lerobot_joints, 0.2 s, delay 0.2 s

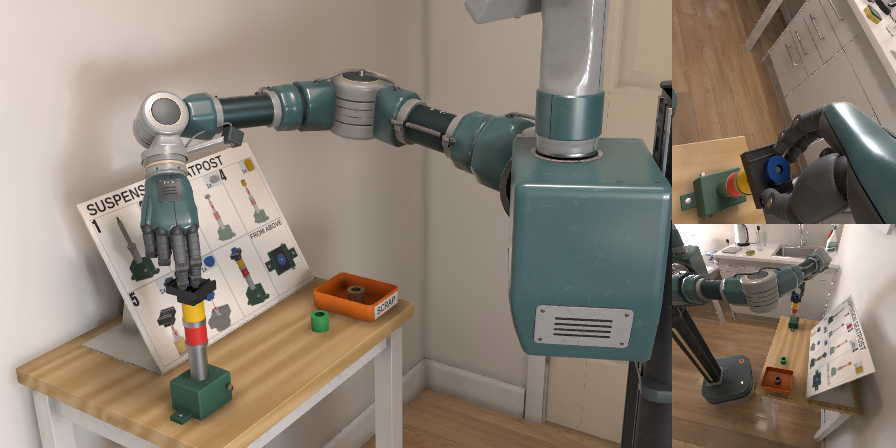R joints 100 35 -95 74 132 -82 -76, 557 -67 978, 1 0 -100, -40 92 -1, 33, tips 15 22 124, 23 70 125, 6 71 126, -10 40 66, -21 39 60. Torso joints 614. Base. Camera 137 979 1469, 18 -92 -36, -98 -18 -3
{"j1.pos": 99.5, "j2.pos": 34.5, "j3.pos": -95.2, "j4.pos": 74.3, "j5.pos": 132.4, "j6.pos": -82.1, "j7.pos": -75.7, "grip.pos": 34, "thumb_x.pos": 14.7, "thumb_y.pos": 22.3, "thumb_z.pos": 123.9, "index_x.pos": 23.3, "index_y.pos": 69.7, "index_z.pos": 124.8, "middle_x.pos": 6.3, "middle_y.pos": 71.1, "middle_z.pos": 125.6, "ring_x.pos": -9.7, "ring_y.pos": 39.9, "ring_z.pos": 65.9, "little_x.pos": -21.0, "little_y.pos": 38.8, "little_z.pos": 59.8, "t1.pos": 613.6, "forward.pos": 0.0, "left.pos": 0.0, "turn_left.pos": 0.0}

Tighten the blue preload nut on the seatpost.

{"j1.pos": 98.7, "j2.pos": 18.3, "j3.pos": -96.0, "j4.pos": 55.1, "j5.pos": 129.1, "j6.pos": -112.6, "j7.pos": -119.6, "grip.pos": 32, "thumb_x.pos": 15.3, "thumb_y.pos": 24.5, "thumb_z.pos": 123.9, "index_x.pos": 23.4, "index_y.pos": 69.4, "index_z.pos": 125.2, "middle_x.pos": 6.1, "middle_y.pos": 68.9, "middle_z.pos": 125.2, "ring_x.pos": -9.8, "ring_y.pos": 39.9, "ring_z.pos": 65.5, "little_x.pos": -21.6, "little_y.pos": 38.7, "little_z.pos": 59.7, "t1.pos": 613.6, "forward.pos": -0.2, "left.pos": 0.0, "turn_left.pos": 0.0}
